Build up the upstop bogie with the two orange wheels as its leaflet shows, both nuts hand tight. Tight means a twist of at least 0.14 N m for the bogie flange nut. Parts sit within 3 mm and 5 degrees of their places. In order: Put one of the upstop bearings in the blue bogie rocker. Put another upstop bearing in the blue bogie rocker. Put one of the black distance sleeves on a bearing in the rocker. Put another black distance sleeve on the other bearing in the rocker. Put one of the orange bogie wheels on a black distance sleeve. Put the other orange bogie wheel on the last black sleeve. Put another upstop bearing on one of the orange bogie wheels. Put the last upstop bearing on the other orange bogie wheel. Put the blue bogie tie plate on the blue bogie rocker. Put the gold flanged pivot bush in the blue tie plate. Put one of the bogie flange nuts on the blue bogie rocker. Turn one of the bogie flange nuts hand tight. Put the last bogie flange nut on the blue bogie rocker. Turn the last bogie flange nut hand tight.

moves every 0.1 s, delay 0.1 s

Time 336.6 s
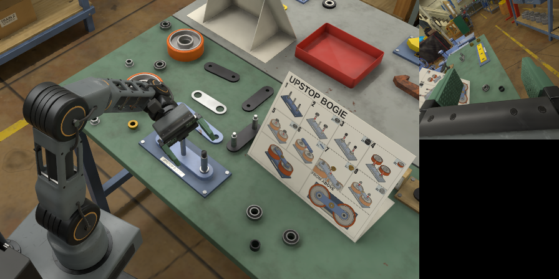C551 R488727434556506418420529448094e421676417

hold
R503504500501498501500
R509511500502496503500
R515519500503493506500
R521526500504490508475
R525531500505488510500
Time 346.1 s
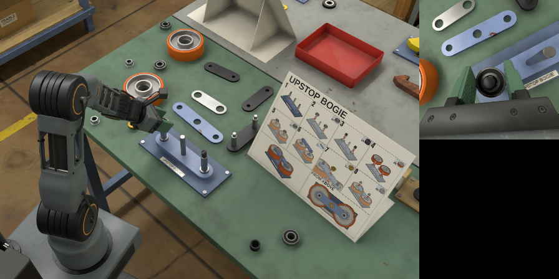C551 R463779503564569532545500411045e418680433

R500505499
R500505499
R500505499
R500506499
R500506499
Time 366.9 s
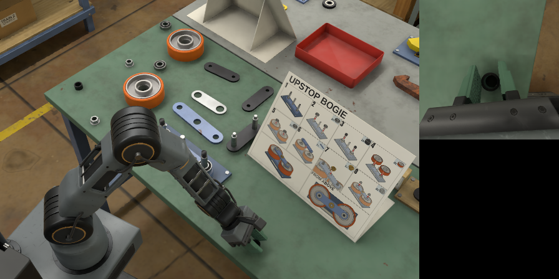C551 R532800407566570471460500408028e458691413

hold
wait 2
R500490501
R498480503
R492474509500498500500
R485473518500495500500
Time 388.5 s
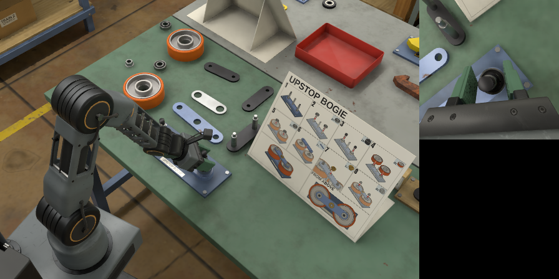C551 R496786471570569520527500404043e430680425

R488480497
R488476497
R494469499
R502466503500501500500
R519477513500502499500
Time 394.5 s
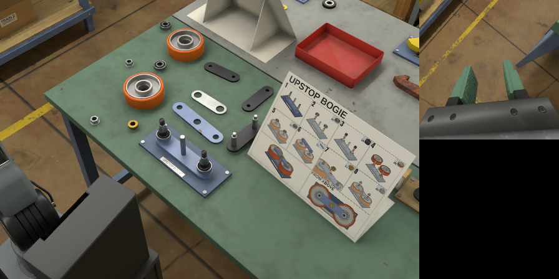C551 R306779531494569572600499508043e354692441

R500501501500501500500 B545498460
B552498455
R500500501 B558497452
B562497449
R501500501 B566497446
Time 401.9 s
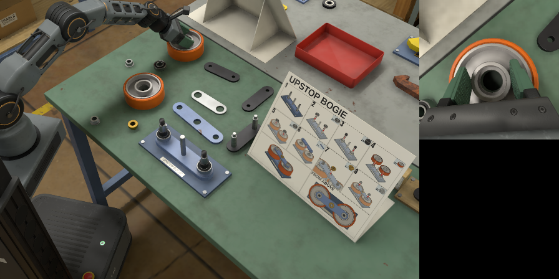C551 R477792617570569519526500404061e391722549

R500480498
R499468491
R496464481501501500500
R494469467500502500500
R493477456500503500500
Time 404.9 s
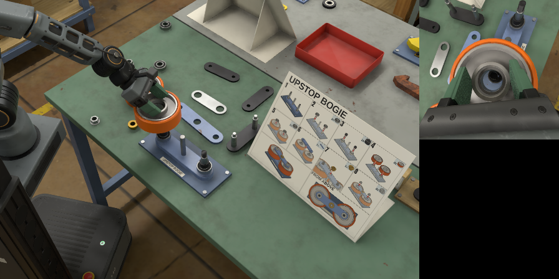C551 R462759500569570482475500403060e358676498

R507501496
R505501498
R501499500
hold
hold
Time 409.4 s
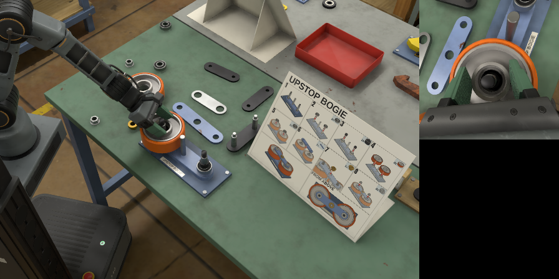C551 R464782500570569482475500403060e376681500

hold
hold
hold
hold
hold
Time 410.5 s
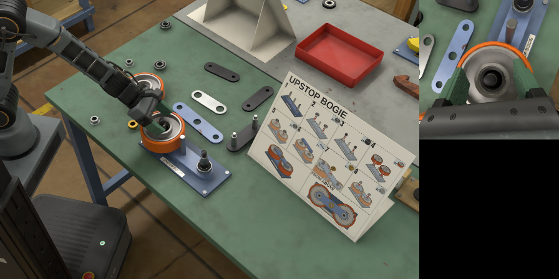C551 R463773501570570483476500403071e370679499

R489482529500492500500
R484493542500489500500
R481500547500487500500
R480502549500486500500
R479503550500486500500
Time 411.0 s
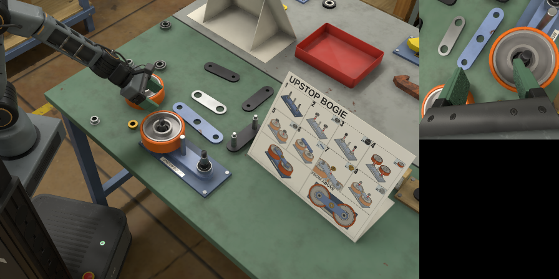C551 R454770523572569497496499400071e361677502

R480503550501486500500
R480503550501485500500
R481504548500485500500
R484512542500488501500
R489519534501491501500
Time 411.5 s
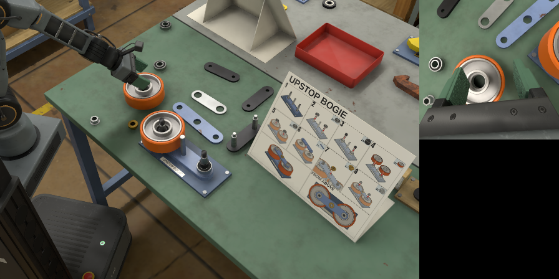C551 R444774549570569515522499402071e361677507

R495521520501494500500
R499518508500497500500
R501510502
hold
R500500500
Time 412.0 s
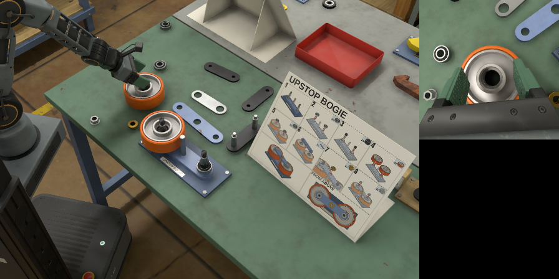C551 R443781555569569520527500404071e366680512

hold
R500502500
R501508501
R503514503
R503518504
R502519502
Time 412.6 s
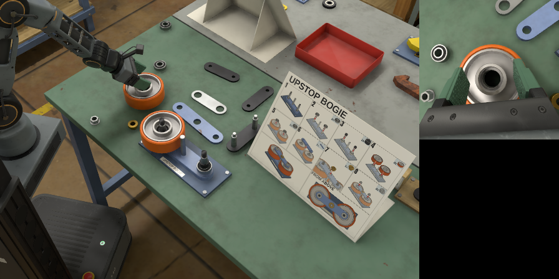C551 R444785556569569520527500404071e370682516

R501516501
R500512500
R500507500
hold
hold
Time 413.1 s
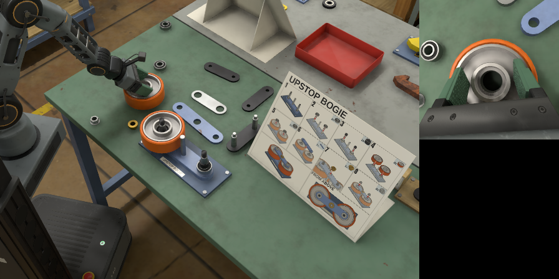C551 R444792556569569520527500404071e374685519

R499499500500500500479
hold
R500500500
hold
hold
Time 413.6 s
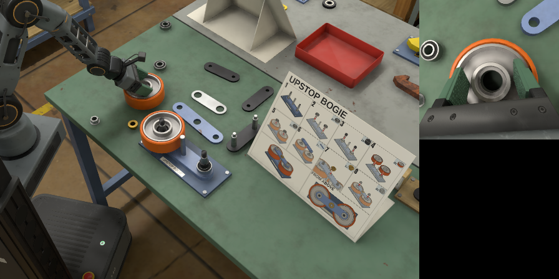C551 R444792556569569520527500404066e374685519

hold
hold
hold
R500491500
R501481499501500499500
R503469497503500497500
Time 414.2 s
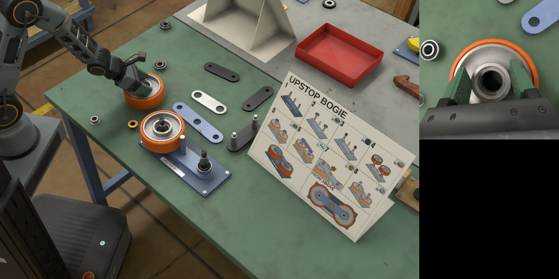C551 R444789556569569520528500404062e372683517

R504461494503499496500
R509457488503500495500
R513456481503501495500
R515458476502501496500
R517459473501501497500
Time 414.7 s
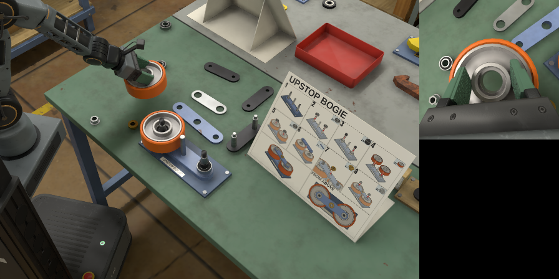C551 R449769549574564523528503404062e360677505

R519464469
R522470465500500499500
R523479461498500501500
R524487458497500502500
R525493456498499504500
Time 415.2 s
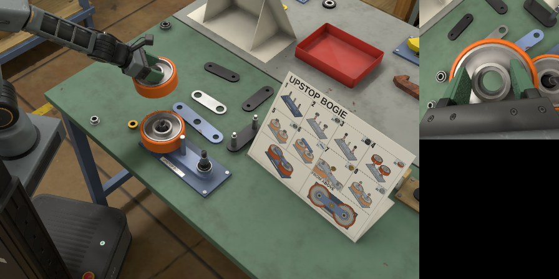C551 R462754528573565522528501404062e356675498

R524497457498499504500
R524499457498498503500
R524499457499497503500
R525498457500497502500
R525498457500496501500
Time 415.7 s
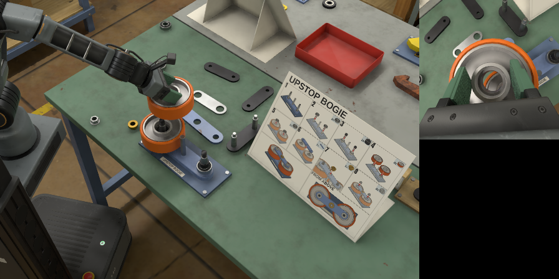C551 R475754506567570524532501405062e368678494

R525498457500496500500
R525497458500497499500
R525496457499497497500
R525497458499497497500
R523501461500497497500
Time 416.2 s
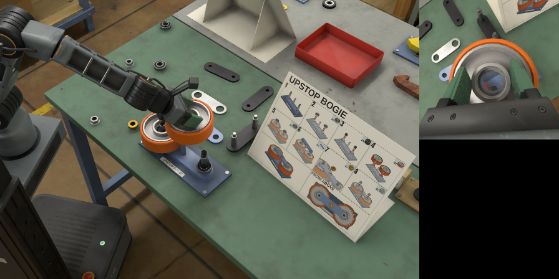C551 R489754482566570528540499408062e382685485

R519506468500498498500
R511510481500499500500
R503512493501499501500
R499507499501499501500
hold
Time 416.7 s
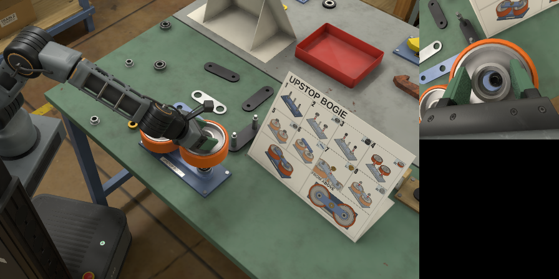C551 R496760470565569531543500410062e390692479

hold
hold
hold
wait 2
R498497501
hold
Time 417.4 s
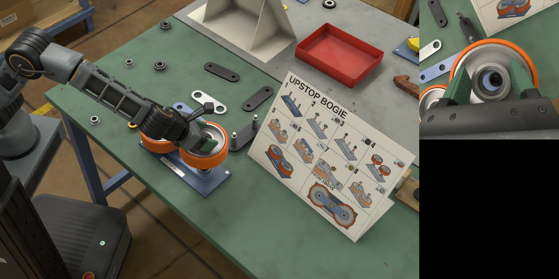C551 R496760470565570531544500410062e390692479

hold
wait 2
R500499499
R500502499
R500503499
R499502499
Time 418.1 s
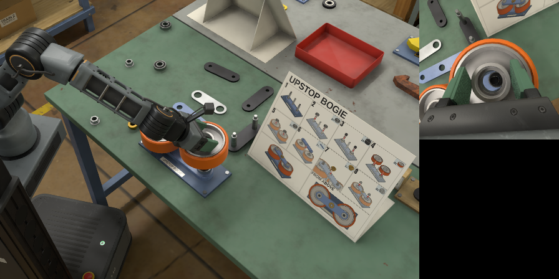C551 R497762470565570531544500410062e390692479

R499502499
R499503499
R499503500
R499503500
R499503500
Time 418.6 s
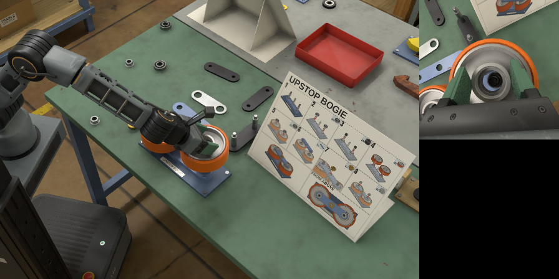C551 R497764470565570531544500410062e391693479

R499503500
R498503500
R498503500
R499503500
R499503500
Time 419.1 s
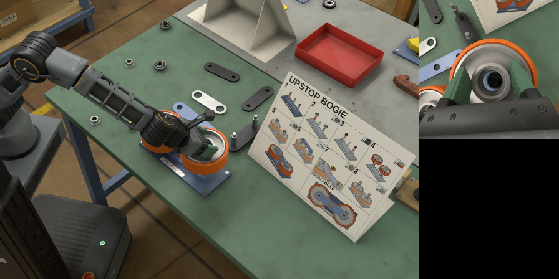C551 R497768470565570531544500410062e393694478

R499503500
R499502499
R499502499
R498503500
R498503500
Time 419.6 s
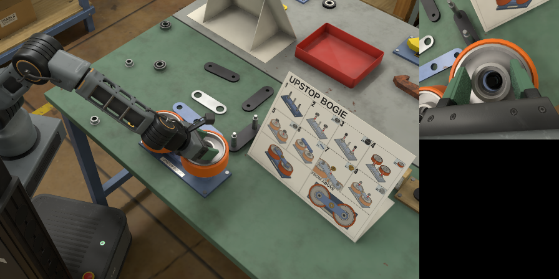C551 R497771470565570531544500410062e394695478

R499502500
R499502500
R499503500
R499503500
R499503500
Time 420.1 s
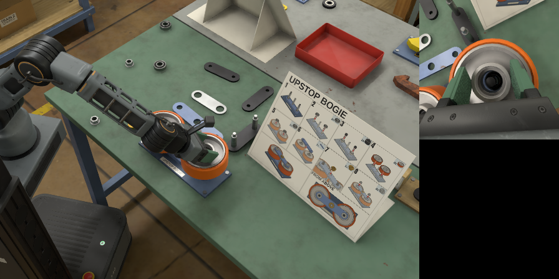C551 R497774470565570531544500410062e395696477

R498503500
R498503500
R499502499
R499503499
R499503500
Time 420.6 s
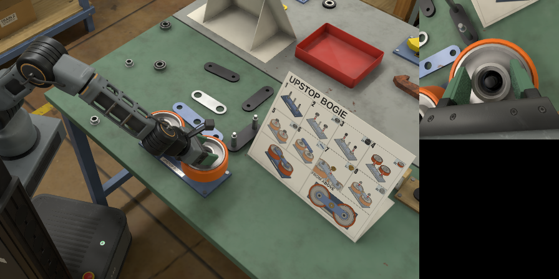C551 R497777470564570531544500410062e396697477

R499503500
R499503500
R498503500
R498502500
R499502500
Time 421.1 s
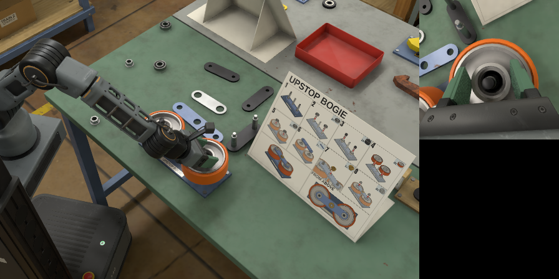C551 R497780470564570531544500410062e397699477

R499503500
R499503500
R499503500
R499502499
R498501499
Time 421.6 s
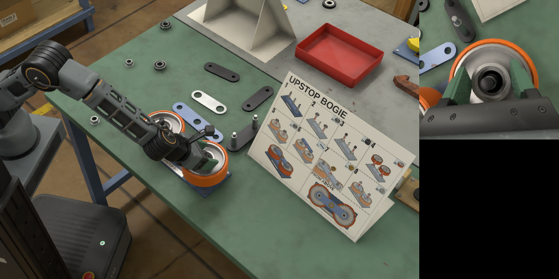C551 R497783470565570531544500410062e398700476

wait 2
R499501500
R499503500
R499504500
R499506500
hold
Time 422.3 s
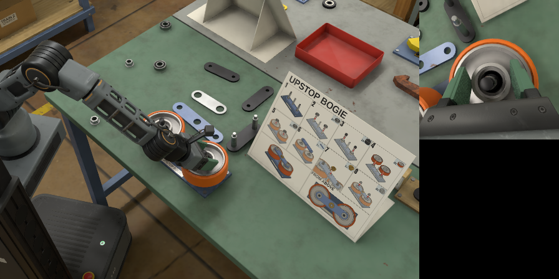C551 R497783470565569531544500410062e398700476

hold
R500498499500500500500
hold
hold
hold
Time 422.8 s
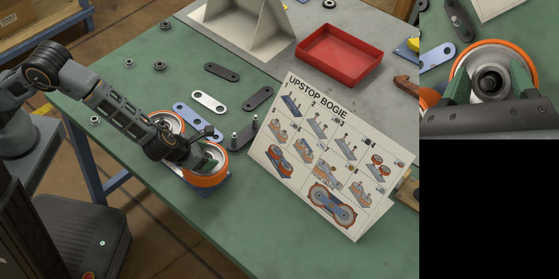C551 R497783470565569531544500410062e398700476

R499498500
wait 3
R500500500500500500510
R500500500500500500509
hold
hold
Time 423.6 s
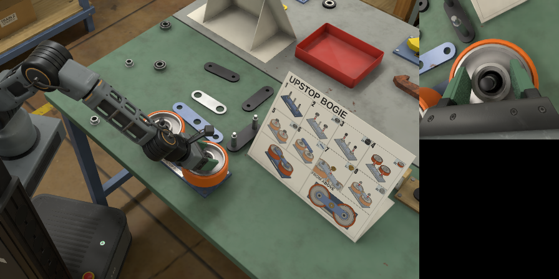C551 R497783470565569531544499410070e398700476

hold
hold
hold
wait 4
R500500499500500501500
hold
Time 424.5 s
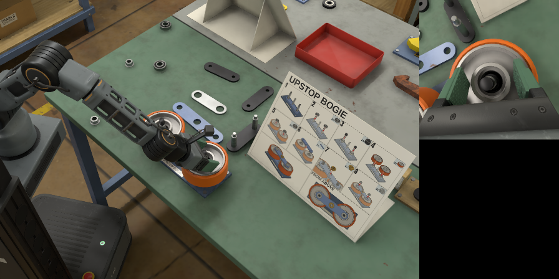C551 R497783470565570531544500410071e398700476

hold
hold
R500496501
R499490502
R497481507500499500500
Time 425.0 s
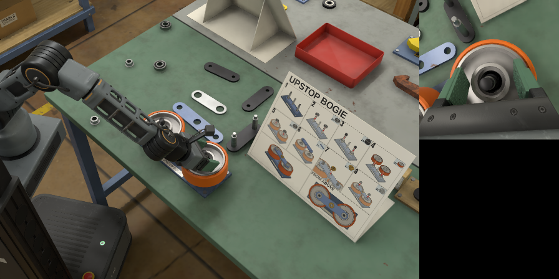C551 R497781470565570531544500410071e397699477

R494475515500497500500
R489482529500495500500
R485494541500493500497
R483501548500491500500
R477502564503487501490
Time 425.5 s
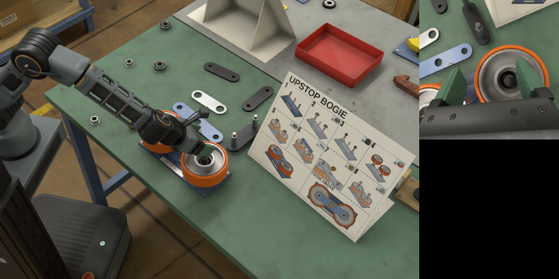C551 R493774478564570533549496413085e391692482

R497497505499500500500 B500500500
R497497505500501500491 B500500501
hold
hold
hold
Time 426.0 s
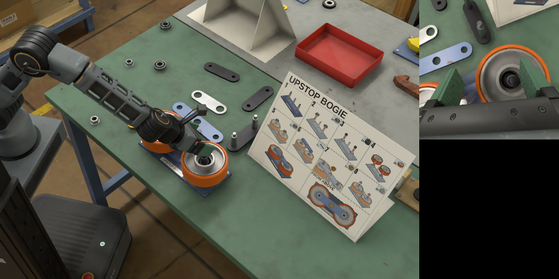C551 R493774479565570531549493413088e391692482

hold
R496497507501499501505
R497497506
R497498506
R497498505
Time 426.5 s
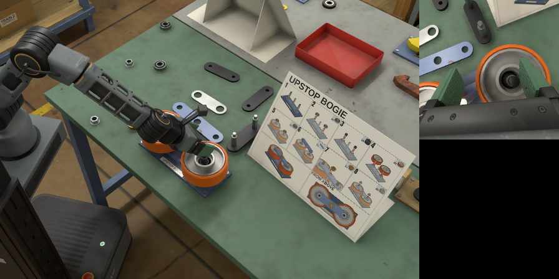C551 R493774479564570532549494413087e392692482

R498498505
R498499504501500500500
R498499503
R499500502
R499500501
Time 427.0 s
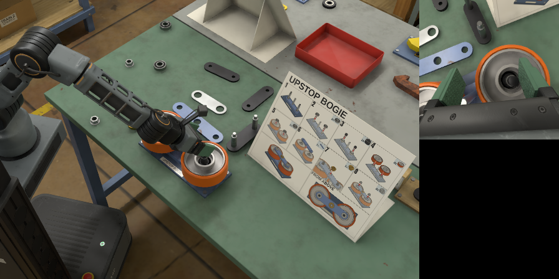C551 R493774478564570532549494413085e392693481

R500499501500500500510
R501496499
R501492497
R501488496
R501485497
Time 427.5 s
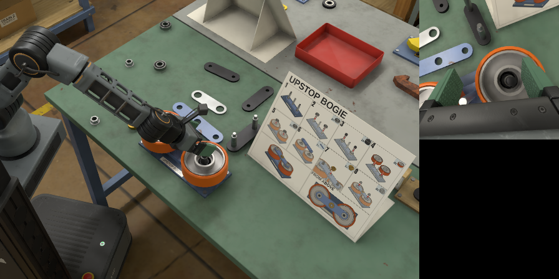C551 R493770477564570532549494413094e391692481

R501486499500500500492
R500489500
R500495500
R500498501
hold
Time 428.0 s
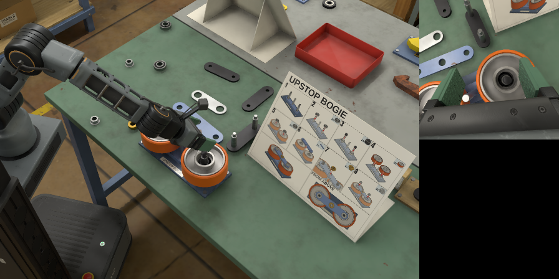C551 R493766477564570532549494413086e389691481

R500500501
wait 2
R497501509500498500500
R493502520501496501500
R489503532501494501500
R485505541500492500483
